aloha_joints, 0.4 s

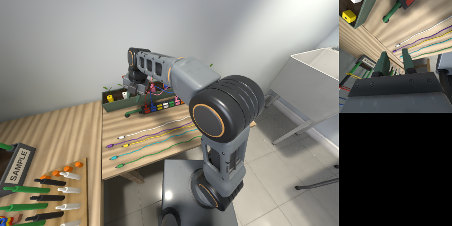R joints -39 15 89 19 67 43, 402 343 218, -5 34 -94, -19 -93 -32, 32. Torso joints 343. Base. Head 1 53. Camera 14 168 603, 60 1 -80, 2 -100 0
[-0.672, 0.254, 1.561, 0.328, 1.168, 0.749, 0.34, 0.343, 0.000, 0.000, 0.000, 0.017, 0.924]

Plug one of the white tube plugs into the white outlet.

[-0.712, 0.234, 1.663, 0.516, 1.153, 0.941, 0.34, 0.343, 0.000, 0.000, 0.000, 0.016, 0.924]
